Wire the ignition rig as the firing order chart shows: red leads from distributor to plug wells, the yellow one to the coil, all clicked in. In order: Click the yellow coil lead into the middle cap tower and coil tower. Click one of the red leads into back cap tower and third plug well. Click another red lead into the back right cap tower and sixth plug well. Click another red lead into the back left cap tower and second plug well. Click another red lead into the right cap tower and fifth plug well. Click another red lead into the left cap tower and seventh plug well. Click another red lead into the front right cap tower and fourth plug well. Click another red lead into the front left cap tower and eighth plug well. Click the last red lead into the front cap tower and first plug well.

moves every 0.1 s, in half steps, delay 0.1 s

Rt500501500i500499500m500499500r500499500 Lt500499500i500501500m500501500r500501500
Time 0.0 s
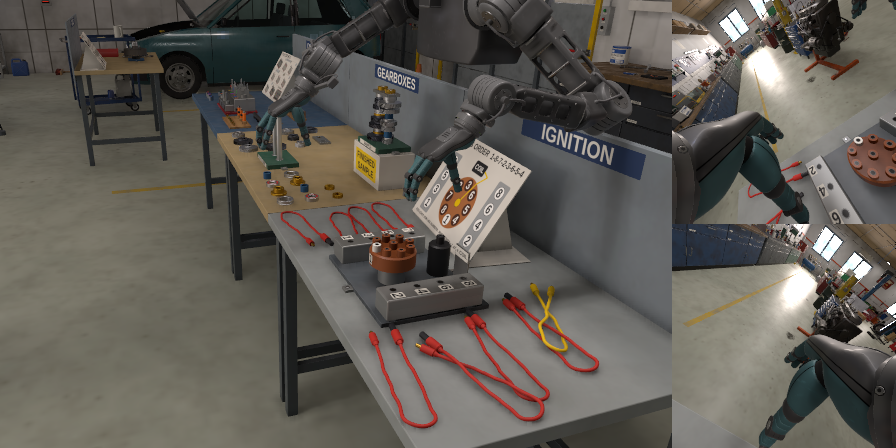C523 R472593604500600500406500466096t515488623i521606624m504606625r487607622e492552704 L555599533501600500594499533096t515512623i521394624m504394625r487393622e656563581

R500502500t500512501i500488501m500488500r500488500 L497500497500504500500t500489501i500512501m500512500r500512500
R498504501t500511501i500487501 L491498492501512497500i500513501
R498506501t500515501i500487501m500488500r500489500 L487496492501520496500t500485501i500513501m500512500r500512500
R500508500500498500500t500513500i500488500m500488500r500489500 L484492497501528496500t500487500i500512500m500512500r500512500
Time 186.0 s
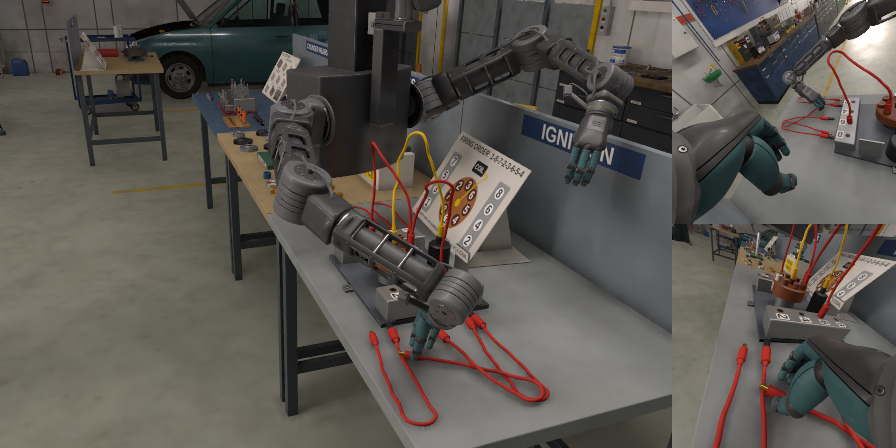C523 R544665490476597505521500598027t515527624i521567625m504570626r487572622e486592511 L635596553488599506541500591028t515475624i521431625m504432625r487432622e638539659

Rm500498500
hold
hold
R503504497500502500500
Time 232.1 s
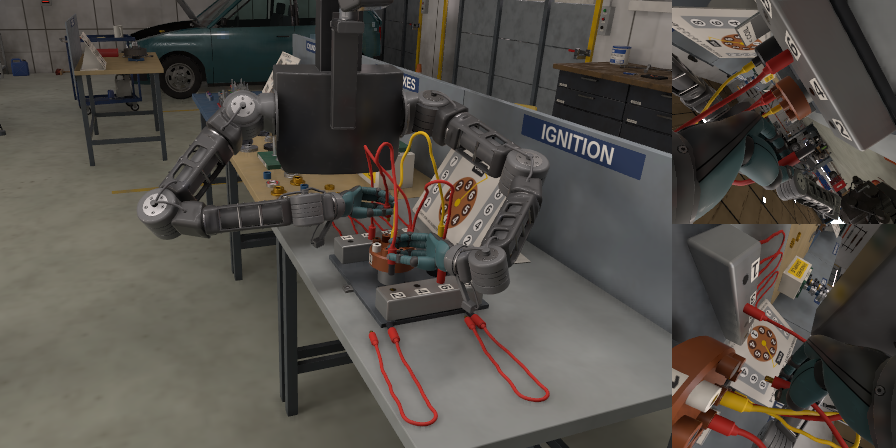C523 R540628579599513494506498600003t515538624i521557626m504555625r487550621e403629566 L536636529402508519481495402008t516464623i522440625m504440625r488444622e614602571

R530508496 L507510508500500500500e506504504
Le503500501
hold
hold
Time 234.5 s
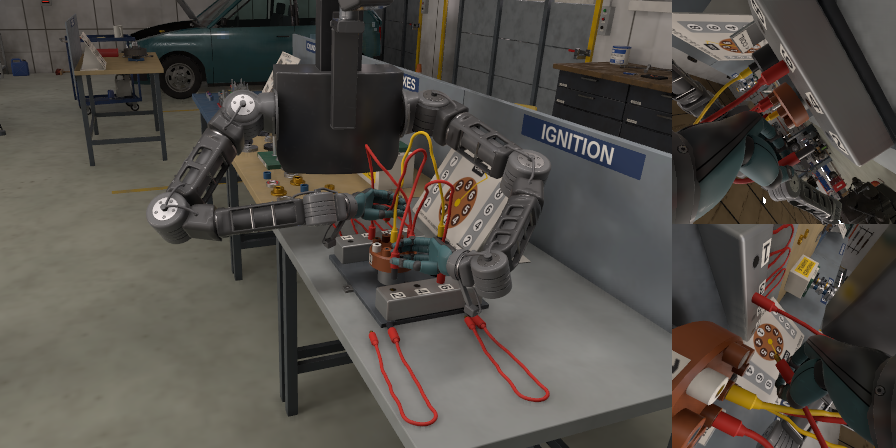C523 R543629578599514494506500600000t514545622i521552625m504552624r487550621e407630564 L537638530402508519481494402008t516464623i522440625m504440625r488444622e615602572

Rt503515494i499488495m500497499
Rm500497499r500499500
hold
Rm500496498
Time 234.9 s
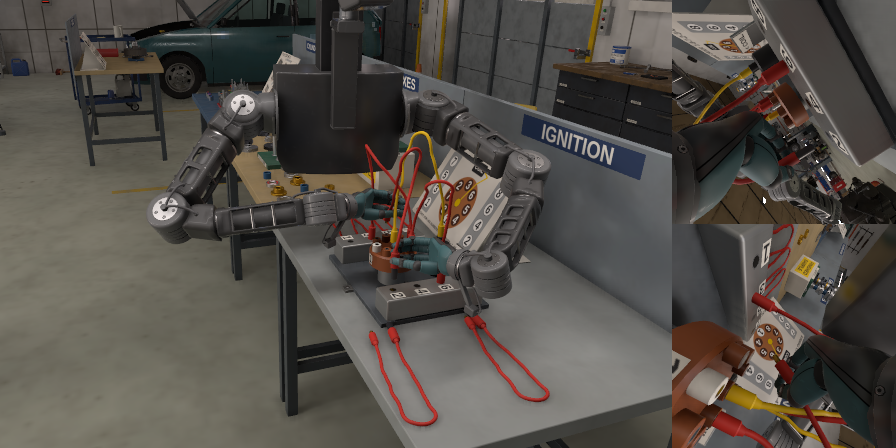C523 R543629578599514494506500600000t514546622i522552625m504552624r487549621e407630564 L537638530402508519481494402008t516464623i522440625m504440625r488444622e615602572

Rt503515493i498488495r500499500
hold
hold
hold
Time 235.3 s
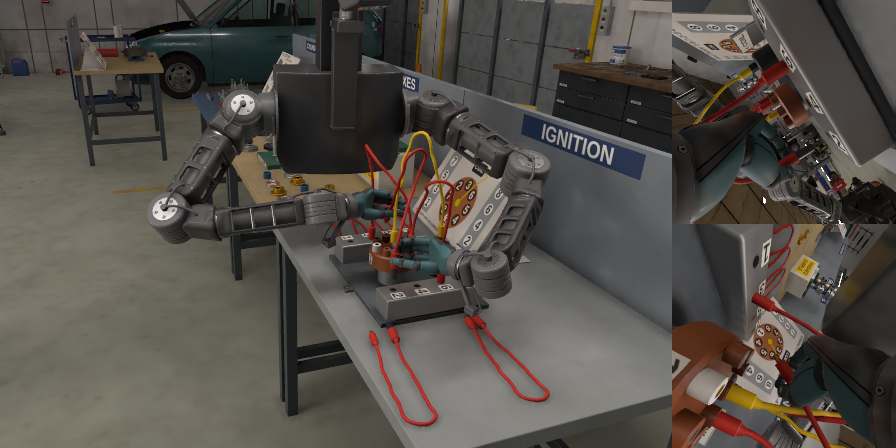C523 R543629578599514494506500600000t514546622i521552625m504552624r487548621e407630564 L537638530402508519481494402008t516464623i522440625m504440625r488444622e615602572

hold
hold
hold
hold
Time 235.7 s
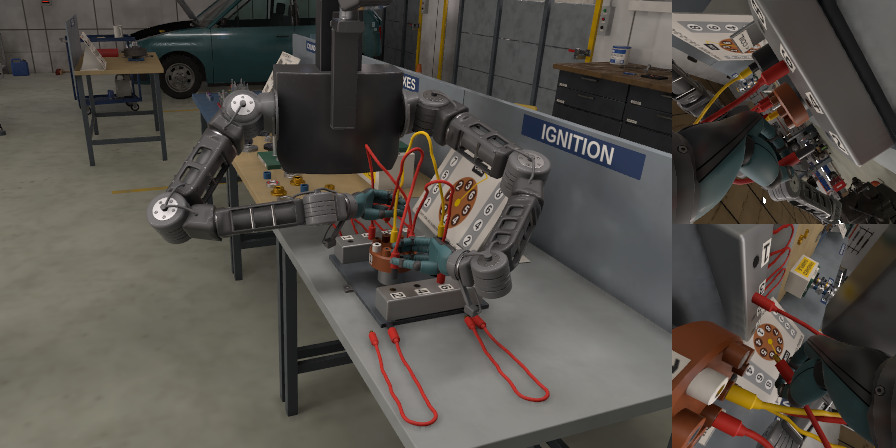C523 R543629578599514494506500600000t514546622i521553625m504552624r487548621e407630564 L537638530402508519481494402008t516464623i522440625m504440625r488444622e615602572

Rt503511495i499490496m500499499r500502501
Rt502497500i500502499m500507501r500509501
Rt501483502i500516501m500515501r500520502
Rt501479503i500514501m500513501r500515500
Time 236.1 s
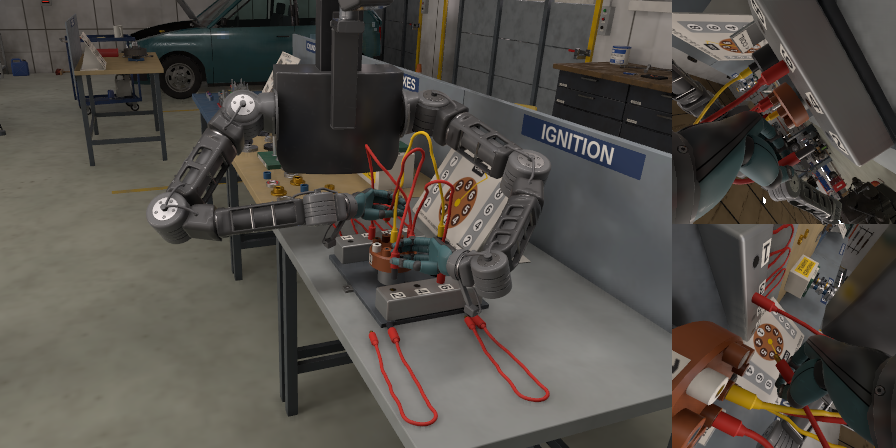C523 R543629578599514494506500600000t515542622i521556625m504558624r487557623e407630564 L537638530402508519481494402008t516464623i522440625m504440625r488444622e615602572

Rt500480502i500513500m500512501r501508499
Rt500488501m500506501r501506499
Rt500492500
Ri500501500r500504500
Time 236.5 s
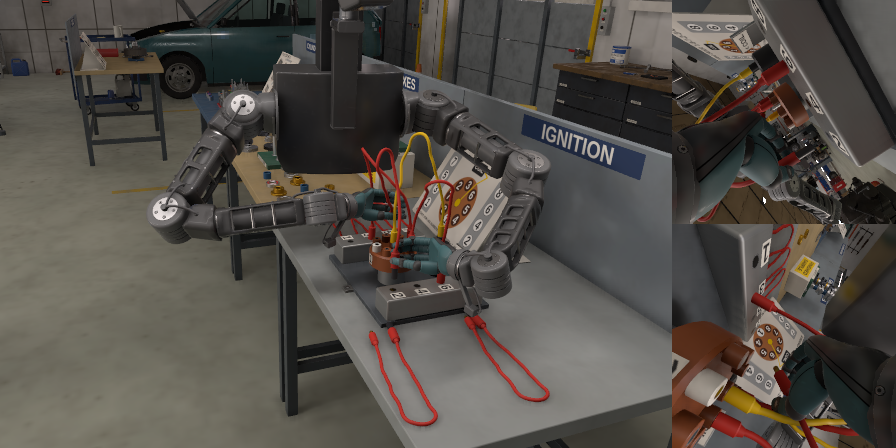C523 R544629579599514494506500600030t515524624i521569625m504569625r488569622e407630564 L537638530402508519481495402008t516464623i522440625m504440625r488444622e615602572

hold
hold
hold
Rt501497501
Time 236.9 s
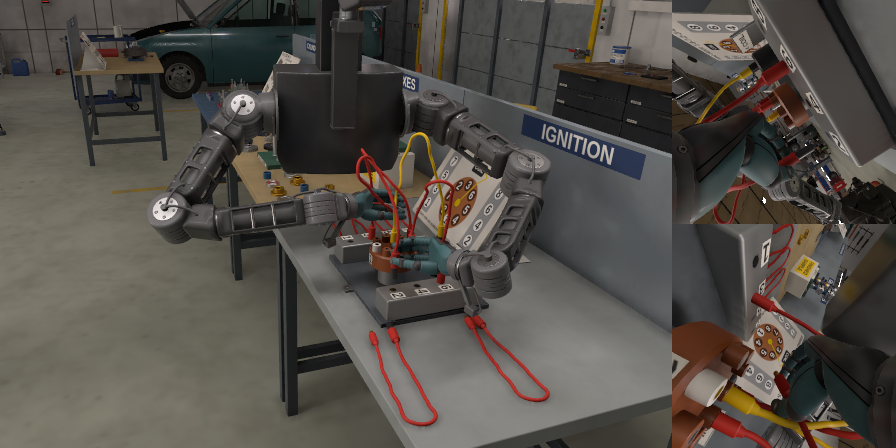C523 R544629579599514494506500600031t515523624i521569625m504569625r488570622e407630564 L537638530402508519481495402008t516464623i522440625m504440625r488444622e615602572

R495502497506502500500
R487502500517502501500
R482504504525504500500
R480506504527504500500t501498501
